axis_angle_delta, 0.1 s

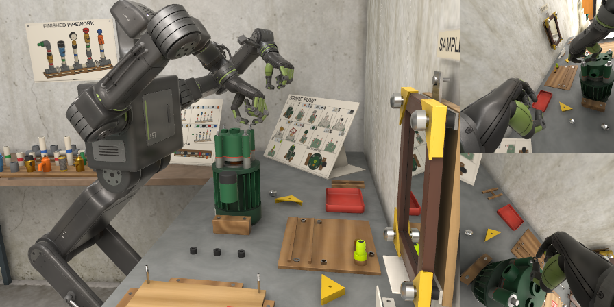R 364 44 270, 6 -23 -97, 97 24 0, 3, tips 17 33 107, 18 58 108, 6 44 67, -10 41 60, -21 40 55. L 371 297 338, 0 -26 -97, -82 55 -15, 8, tips 18 -30 106, 18 -64 108, 6 -43 74, -10 -40 66, -22 -39 60. Base. Camera 724 -1034 487, -36 90 -25, 93 36 -5

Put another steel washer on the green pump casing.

right position: 0.0 -0.1 0.0; gripper: 0.0; thumb: 0.1 0.4 -0.2; index: 0.0 -0.3 -0.2; middle: 0.0 0.0 0.0; ring: 0.0 0.0 -0.1; little: 0.0 0.0 0.0
left position: 0.0 0.0 0.0; gripper: 0.9; thumb: 0.0 0.0 0.0; index: 0.0 0.0 0.0; middle: 0.0 0.0 0.0; ring: 0.0 0.0 0.0; little: 0.0 0.0 0.0
base: 0.0 0.0 0.0
